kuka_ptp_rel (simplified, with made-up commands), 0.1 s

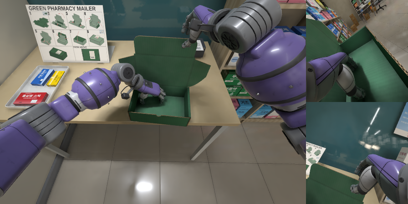R joints 66 35 -34 123 22 -80 59, 566 -107 316, 44 29 -85, 90 -11 43, 36, tips 15 21 124, 21 72 125, 4 72 125, -12 73 122. L joints 70 21 -61 70 77 -58 -53, 527 3 17, 7 0 -100, -11 99 -1, 70, tips 14 -4 124, 21 -89 125, 4 -88 125, -13 -88 122. Torso joints 467. Base. Head 0 54. Camera 140 -1 546, 59 0 -81, 0 -100 0

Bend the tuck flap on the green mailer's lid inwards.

R: PTP_REL {A1 -0.36, A2 0.08, A3 -0.05, A4 0.08, A5 -0.24, A6 0.27, A7 0.10}
R: GRIP(28.0)
R: SET_thumb({thumb_x 0.0, thumb_y 2.0, thumb_z 0.0})
R: SET_index({index_x 0.0, index_y -2.0, index_z 0.0})
R: SET_middle({middle_x 0.0, middle_y -2.0, middle_z 0.0})
R: SET_ring({ring_x 0.0, ring_y -2.0, ring_z 0.0})
L: PTP_REL {A1 0.00, A2 0.00, A3 -0.03, A4 0.08, A5 -0.07, A6 0.01, A7 0.10}
L: GRIP(66.9)
